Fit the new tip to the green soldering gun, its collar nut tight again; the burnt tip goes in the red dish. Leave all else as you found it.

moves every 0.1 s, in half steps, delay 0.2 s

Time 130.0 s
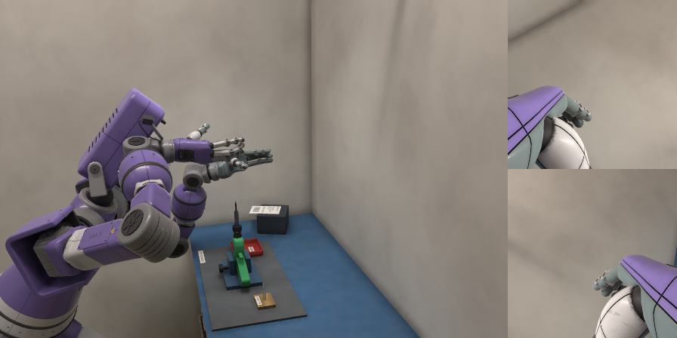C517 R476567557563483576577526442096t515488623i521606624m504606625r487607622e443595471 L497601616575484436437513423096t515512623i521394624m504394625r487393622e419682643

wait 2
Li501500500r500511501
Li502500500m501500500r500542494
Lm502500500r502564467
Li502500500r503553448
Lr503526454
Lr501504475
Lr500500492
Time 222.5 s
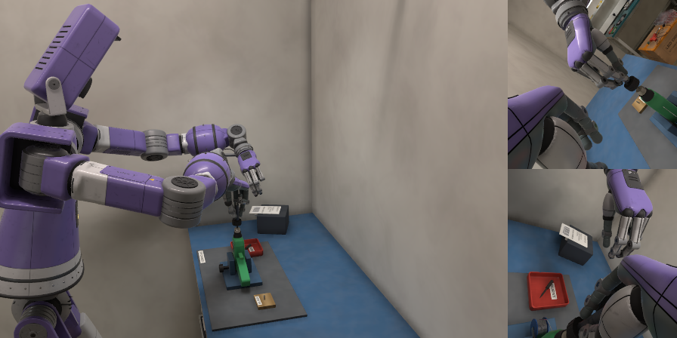C517 R480638592506600502549496587005t515535624i524555625m506556625r490543557e456589495 L496632626535591476493528596023t515472624i523434626m507434625r490460566e409595650

R500514500t499506499i500498500m500497499
Rt500502500i500499500m500499500
Rt500499500i500501500m500501500
Rt500499500i500502500m500501500
Rt500498500i500503500m500502500
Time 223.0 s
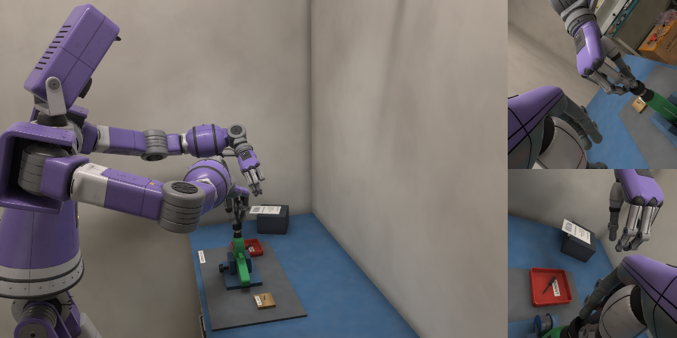C517 R480642592506600502549495587006t515535625i524555625m506556625r490543557e455592495 L496631626535591476493528596023t515472624i523434626m507434625r490460566e409595650

Rt500497500i500503500m500503500
Rt500494500i500506500m500507500r500499501
Rt500490499i500511500m500512500r500498505
Rt500492499r500499505
Rt500495500r500499506
Ri500503500r500500504
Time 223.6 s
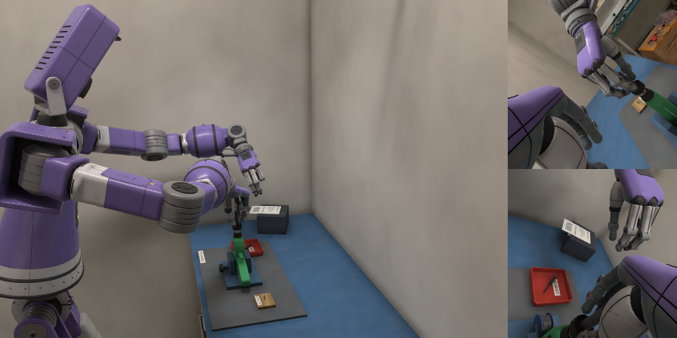C517 R480642592506600502549495587024t515527624i524565625m506566625r490541560e455592495 L496632626535591476493528596023t515472624i523434626m507434625r490460566e409595650

Rr500499503
Rr500500502
hold
Rr500500501
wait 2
R502510499498500505500
R502518499496494511500
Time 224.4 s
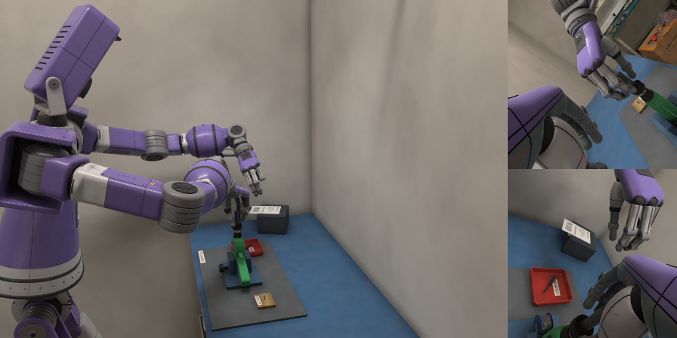C517 R480642592506600502549495587031t515523625i524570625m506570625r490540566e455592495 L496632626535591476493528596023t515472624i523434626m507434625r490460566e409595650

R500516500495466509500
R500506500498436505500e508478507
R502502499500420500500
R503500501500416500500
R501502502500414500500
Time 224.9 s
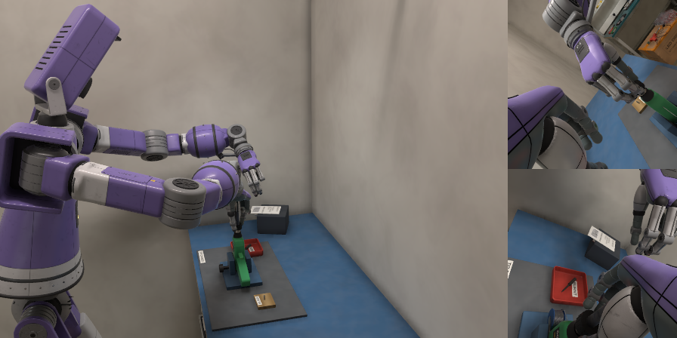C517 R480645591500600500521500598031t515523625i524570625m506570625r490540566e456590496 L496632626535591476493528596023t515472624i523434626m507434625r490460566e409595650

R501500502500408500500 L500500500
R501504502500404500500t500506500i500496500m501495500
R501502502500404500500
R498502501500422500500t500506500m500495500
R498500501500456500500t500504500i500496501m499500500
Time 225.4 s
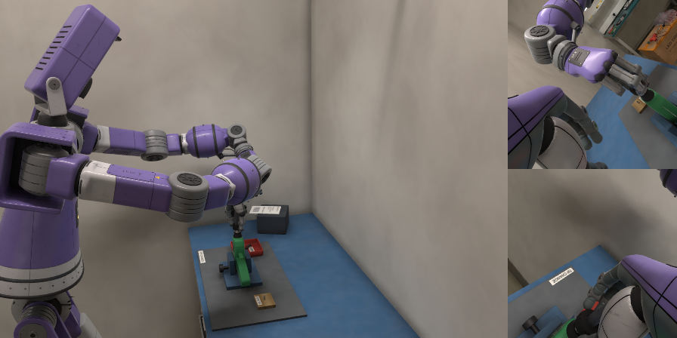C517 R480645591500600500444500583027t515526625i524568625m506568625r490540566e456592510 L496632626535591476493528596023t515472624i523434626m507434625r490460566e409595650

R500502500499506498500t500504499i499500500m500499500
R502502499499560498500t501514496i499496499m500494498r500500498e512506423
R501502497500594500500t502522493i498492497m500490496r500500497
R499500498500602500500t502518495i499492498m500492497
R497502499500600500500t503520493i499490497m499490496r500500497
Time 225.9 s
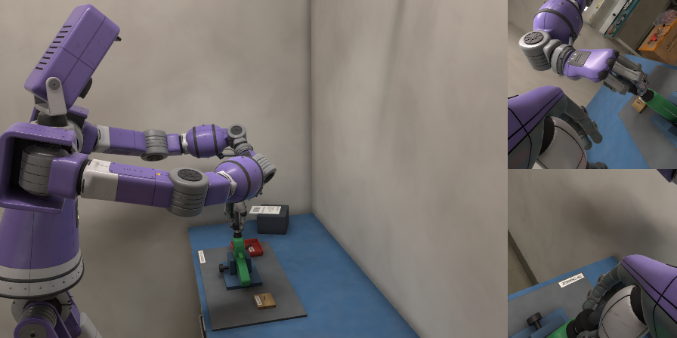C517 R480646591501600500444501583021t514529624i524566625m506565625r490540565e455591517 L496632626535591476493528596023t515472624i523434626m507434625r490460566e409595650

R498502501500592500500t504522492i498489496m499489495r500500497
R498502501503586501500t505523491i498488496m499488495
R498500501503584501500t505523492m500489496r500500497
R498500501502586499500
R498500501501592497500r500501497
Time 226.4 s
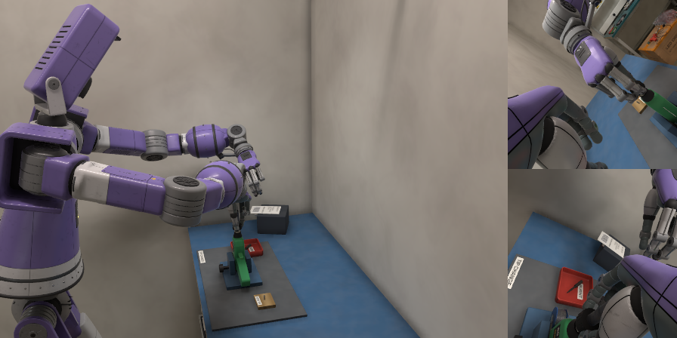C517 R480646591500600499524501597019t514530624i523565625m505564624r490540561e456589497 L496632626535591476493528596023t515472624i523434626m507434625r490460566e409595650

R499500503501598497500
R499500503500608500500
R501500502500616500500r500501498
R501500502499616498500e488524596
R501500502499616498500
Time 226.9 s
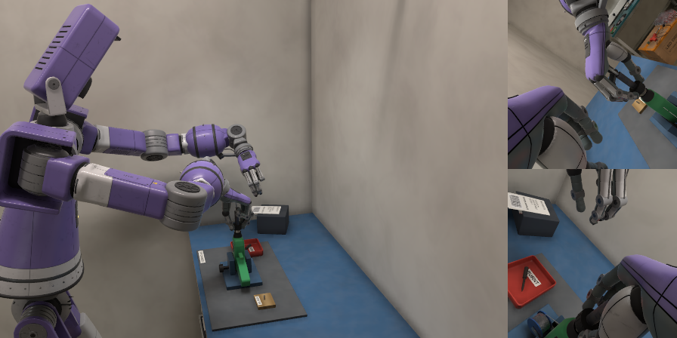C517 R480646591499600500590501543019t514530624i524565625m506564625r490541558e455594502 L496632626535591476493528596023t515472624i523434626m507434625r490460566e409595650

R501500502499616498500i498489497m500491496r500501499e476514609
R501500502499588498500t502511497i499495499m500495498
R503498501496542497500t500499500i500501500m500500501r500500501e489494543
R503498501499484498500m500501500r500499501
R503498501499430498500t501499500i500502500m500501500
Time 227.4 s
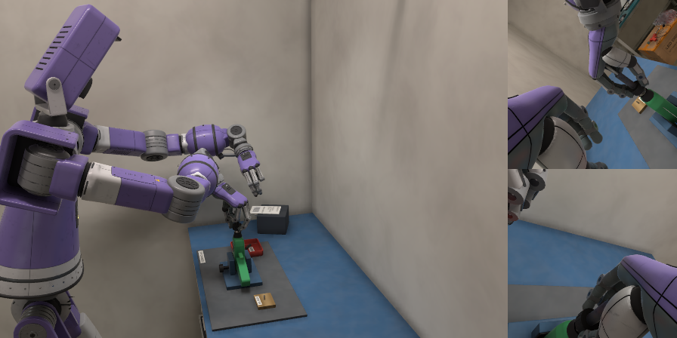C517 R480646591500600501590501456020t514530624i524565625m506564625r490543555e451599526 L496632626535591476493528596023t515472624i523434626m507434625r490460566e409595650

R502500499500396500500t501499500i500502500m500502499e528480405
R501498497500384500500t500497500i500504500m500503500
R499498498500384500500i500502500m500503500e517474399
R500498500500384500500i500499500
R502500499502390499500t500499500i500499500m500502500r500499504
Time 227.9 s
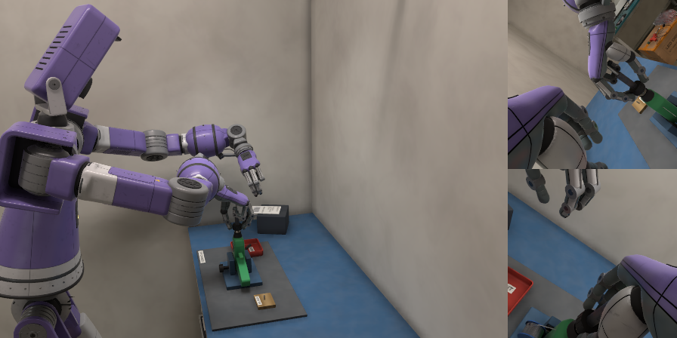C517 R480646591500600500596500527027t515526624i524569625m506567625r490542557e455595511 L496632626535591476493528596023t515472624i523434626m507434625r490460566e409595650

R502500499503402501500i500501500r500499505e505462455
R502500499501410502500r500498506
R504496500500414500500m501501500r500499506
R503500501503420501500
R503498501503420501500
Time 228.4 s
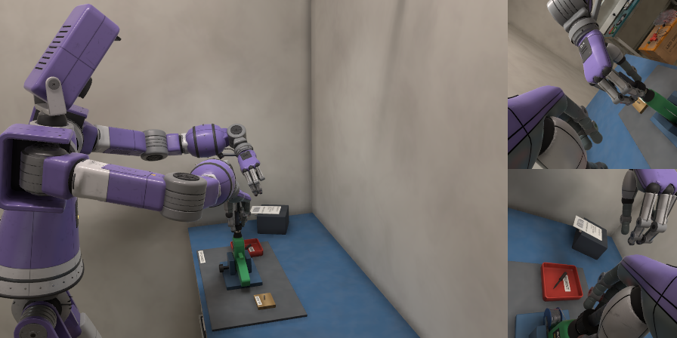C517 R480646591500600499538501593030t515524624i524570625m506570625r490540562e457586497 L496631626535590476493528596023t515472624i523434626m507434625r490460566e409595650

R503498501500414500500
R501498502500410500500t500501500i500501500
R499500503500402500500t500505500i500496500m500495500
R500502500500396500500
R498500501500416500500t500505500
